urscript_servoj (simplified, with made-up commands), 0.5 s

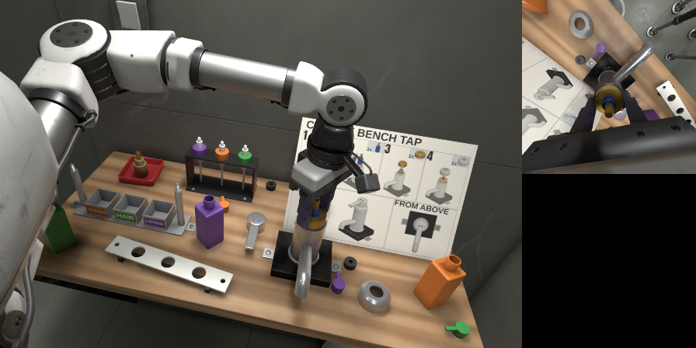R joints -17 109 87 106 71 87 -147, 613 -296 137, 0 0 -100, -84 54 0, 46. Torso joints 549. Base. Camera 169 -269 557, 77 13 -62, 22 -97 8
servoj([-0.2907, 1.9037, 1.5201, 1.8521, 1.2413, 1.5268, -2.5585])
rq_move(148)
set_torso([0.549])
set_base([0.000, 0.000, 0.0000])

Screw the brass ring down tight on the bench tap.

servoj([-0.2770, 1.7959, 1.4451, 1.8464, 1.3177, 1.6336, -1.4562])
rq_move(170)
set_base([0.000, 0.000, 0.0001])
